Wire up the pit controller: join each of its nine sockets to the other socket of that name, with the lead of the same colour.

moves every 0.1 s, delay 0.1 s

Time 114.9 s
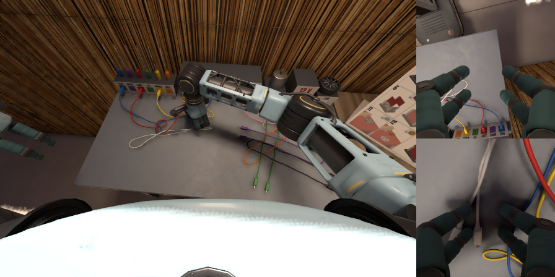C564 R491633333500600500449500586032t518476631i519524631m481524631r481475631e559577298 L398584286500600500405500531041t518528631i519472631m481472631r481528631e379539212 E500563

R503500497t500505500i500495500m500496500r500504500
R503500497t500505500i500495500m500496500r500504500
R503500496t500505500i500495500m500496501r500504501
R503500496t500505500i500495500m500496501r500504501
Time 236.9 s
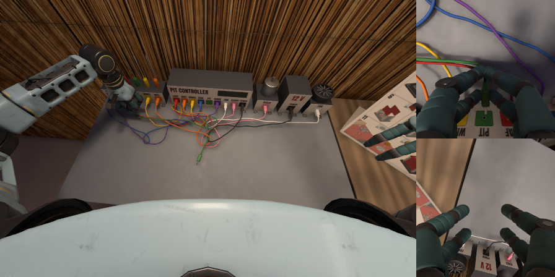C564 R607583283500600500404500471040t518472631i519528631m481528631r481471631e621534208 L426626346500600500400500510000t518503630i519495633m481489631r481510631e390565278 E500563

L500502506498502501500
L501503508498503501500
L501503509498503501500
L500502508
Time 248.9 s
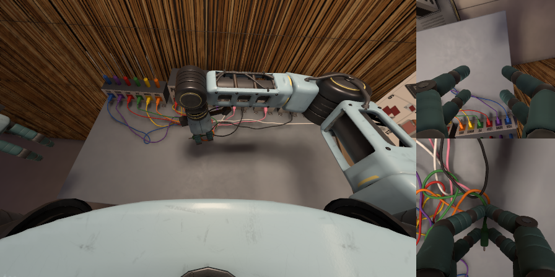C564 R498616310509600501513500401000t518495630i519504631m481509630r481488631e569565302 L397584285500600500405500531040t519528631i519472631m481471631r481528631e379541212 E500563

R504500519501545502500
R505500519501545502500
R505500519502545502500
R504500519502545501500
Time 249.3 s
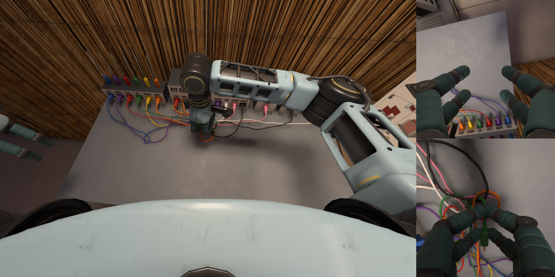C564 R499616317506600497457500410000t518495630i519504631m481509630r481488631e570567301 L397584285500600500405500531040t519528631i519472631m481471631r481528631e379541212 E500563

R504501519502544501500
R504502520502545501500
R504505521502545501500
R504508522502545501500e499503499
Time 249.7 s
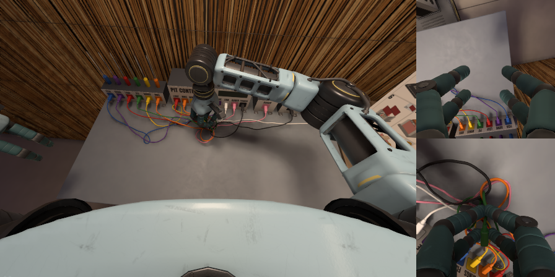C564 R501616325503600496415500447000t518495630i519504631m481509630r481488631e571569301 L397584285500600500405500531040t519528631i519472631m481471631r481528631e379541212 E500563

R504513523503543501500
R504518524503539500500
R503522521503526500500
R503523517
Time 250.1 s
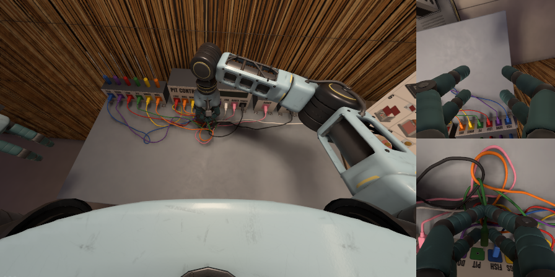C564 R502621333500600498400500499000t518495630i519504631m481509630r481488631e570571300 L397584285500600500405500531040t519528631i519472631m481471631r481528631e379541212 E500563

R502515510
R502507504
R501501500501500501500
R501500499
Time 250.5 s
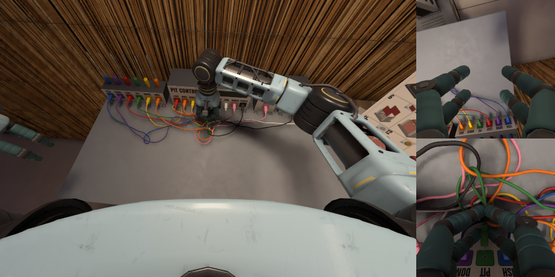C564 R502627338501600499401501510000t518495630i519504631m481509630r481488631e568573300 L397584285500600500405500531040t519528631i519472631m481471631r481528631e379541212 E500563

hold
R501500500
R501500503502499499500
R501500507504497499500
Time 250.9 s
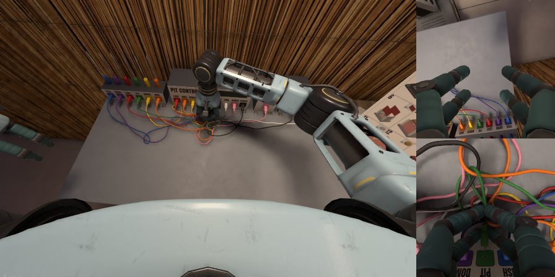C564 R502627338500600500401500510000t518495630i519504631m481509630r481488631e568573300 L397584285500600500405500531040t519528631i519472631m481471631r481528631e379541212 E500563

R501500508
R502500508
R502500506
R502500506
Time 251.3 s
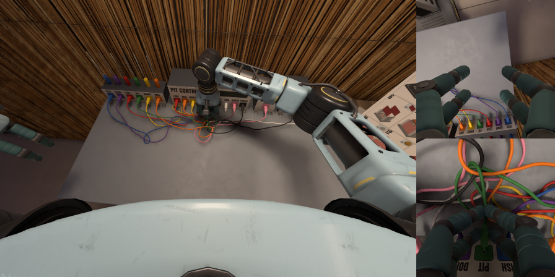C564 R502627342501600503400501508000t518495630i519504630m481509630r481488631e568572300 L397584285500600500405500531040t519528631i519472631m481471631r481528631e379541212 E500563

hold
hold
hold
hold
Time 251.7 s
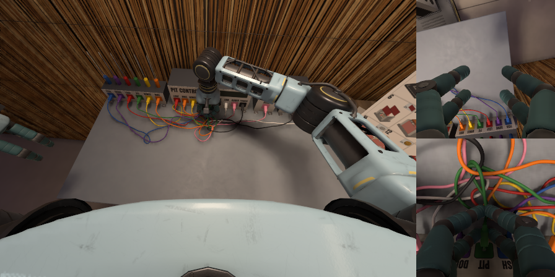C564 R503627343501600503400501508000t518495630i519504630m481509630r481488631e567572301 L397584285500600500405500531040t519528631i519472631m481471631r481528631e379541212 E500563

R501500503
R501500505
R502499508
R502499511
R502500512
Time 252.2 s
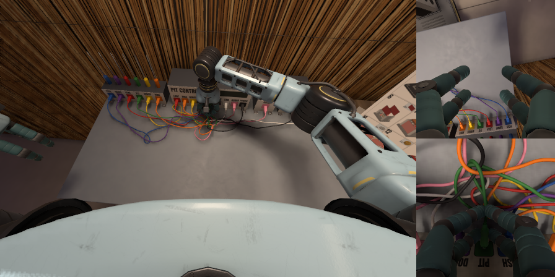C564 R503627344501600503400501508000t518495630i519504630m481509630r481488631e566572301 L397584285500600500405500531040t519528631i519472631m481471631r481528631e379541213 E500563

R503500513
R503500513
hold
R502501505
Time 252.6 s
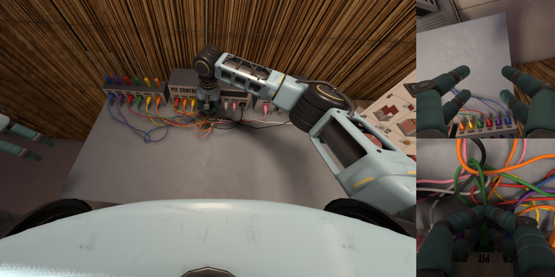C563 R503627347501600502400501508000t518495630i519504631m481508630r481488631e565572302 L397584286500600500405500531040t519528631i519472631m481471631r481528631e379541213 E500563

R501501502
R501501499
R501501497
hold
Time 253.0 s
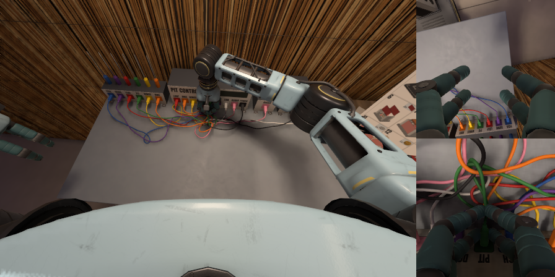C564 R503627345501600503400501508000t518495630i519504631m481509630r481488631e566572301 L397584285500600500405500531040t519528631i519472631m481471631r481528631e379541212 E500563

hold
hold
R501500498t501535471i500455448m500453450r500548452
R501499498t500524482i500464467m500462468r500540469
Rt500499497i500493493m500490493r500512493
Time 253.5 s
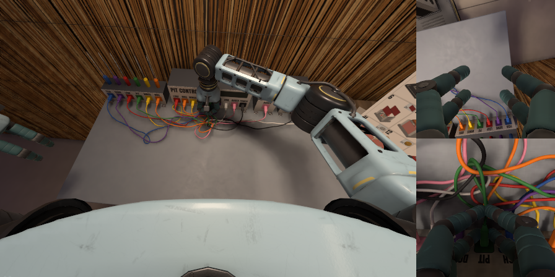C564 R503627345501600503400500508000t518495630i519504630m481509630r481488631e566572300 L397584285500600500405500531040t519528631i519472631m481471631r481528631e379541212 E500563

R500497498t500480501i500521500m500516500r500487500
R500487497t500477502i500526502m500520501r500483501
R502476495t501477502i500527501m500522501r500482501
R512467489i500519500m500514500r500490500
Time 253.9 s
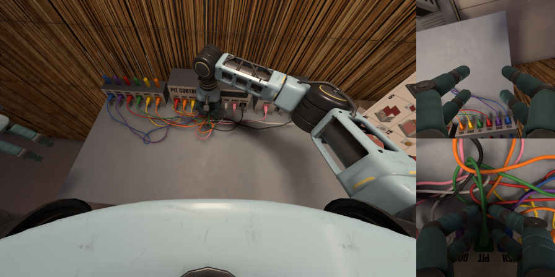C564 R503626344501600503400501508021t518480630i519517630m481518630r481480631e566571300 L397584285500600500405500531040t519528631i519472631m481471631r481528631e379541211 E500563

R524465483500498500500t500498500i500505500m500506500r500497500
R538469477499497500500t500503500i500498500m500499500r500501500e543491494
R548476472499496500500t500504500e550493489
R552481470499496500500i500497500e553496483
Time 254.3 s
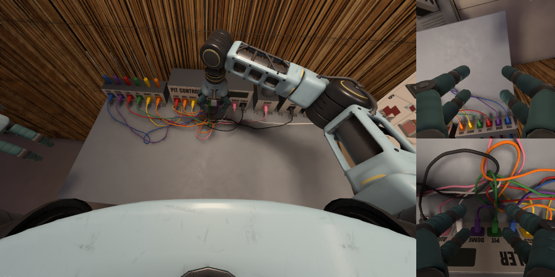C564 R510614339500600504400500506046t519469631i519531631m481530631r481471631e576568300 L397584285501600500405501531040t519528631i519472631m481471631r481528631e379541211 E500563

R554484469498496500500e552495479
R554485470498495500500t500501500
R554485469498494499500m500499500
R553484469499494499500
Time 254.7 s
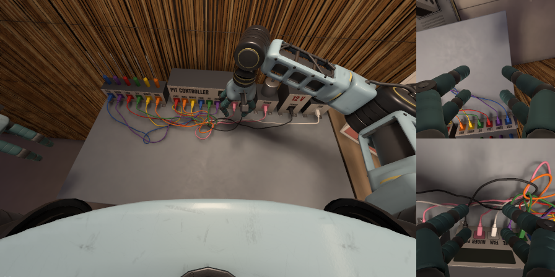C564 R528607329499600503400499501041t519471631i519529631m481529631r481472631e596566292 L397584285500600500405501531040t519528631i519472631m481471631r481528631e379541212 E500563

R553484469499494499500
R554485469498494499500
R554485469498493499500
R554485470498493499500
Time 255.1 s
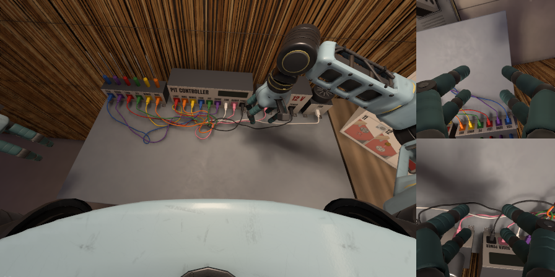C564 R547602318500600503400500493041t519472631i519529631m481528631r481472631e612562279 L397584285500600500405501531040t519528631i519472631m481471631r481528631e379541212 E500563

R553484470499493500500
R553484469499494500500
R553484469499494499500
R554484470498494499500
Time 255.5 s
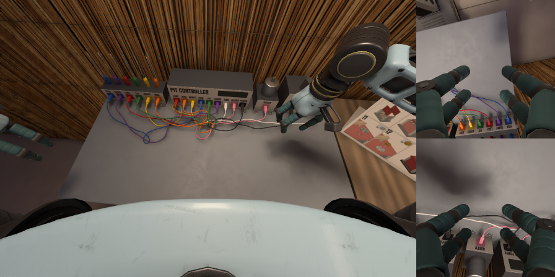C564 R566596307499600502401500484041t519472631i519529631m481528631r481472631e625555258 L397584285500600500405501531040t519528631i519472631m481471631r481528631e379541212 E500563

R554484470498494499500
R554484471499494500500
R553485470499495499500e494477435
R551485470499496499500
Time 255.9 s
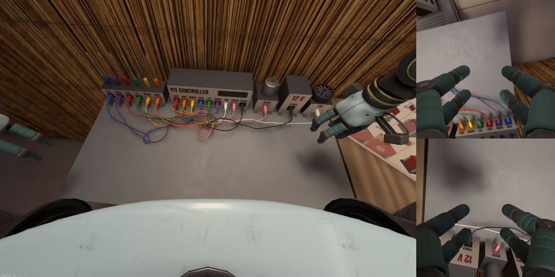C564 R585590296499600501403500477041t519472631i519529631m481528631r481472631e629544233 L397584285500600500405500531040t519528631i519472631m481471631r481528631e379541212 E500563

R548485470499497499500
R540488475499497500500
R531490481
R518495489
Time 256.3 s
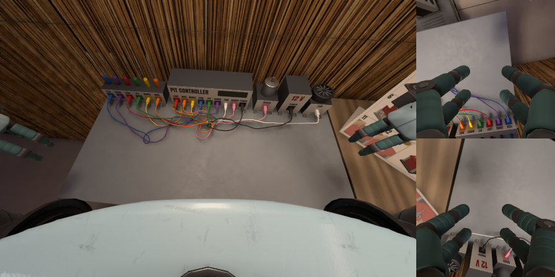C564 R603585286500600501404500472041t519472631i519529631m481528631r481472631e624538213 L397584285500600500405500531040t519528631i519472631m481471631r481528631e379541212 E500563

R508498496
hold
hold
hold
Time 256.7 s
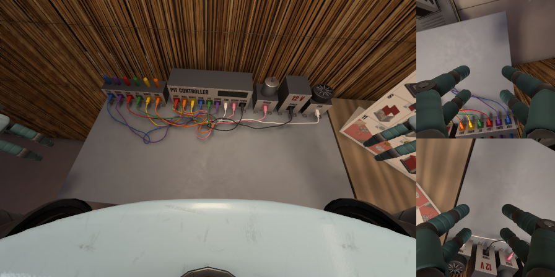C564 R607584283499600500404500471041t519472631i519529631m481528631r481472631e622538209 L397584285500600500405500531040t519528631i519472631m481471631r481528631e379541212 E500563

hold
hold
hold
hold
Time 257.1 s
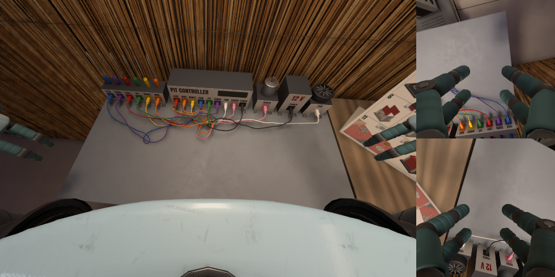C564 R607584283500600500404500472041t519472631i519529631m481528631r481472631e622538209 L397584285500600500405500531040t519528631i519472631m481471631r481528631e379541212 E500563

hold
hold
hold
hold
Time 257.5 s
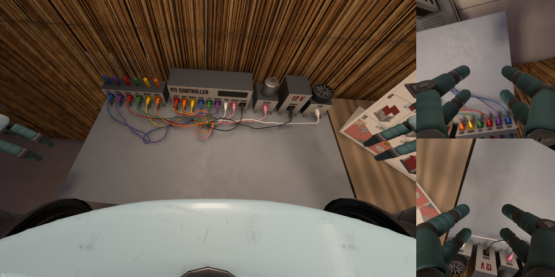C564 R607584283500600500404500472041t519472631i519529631m481528631r481472631e622538209 L397584285500600500405500531040t519528631i519472631m481471631r481528631e379541212 E500563

done
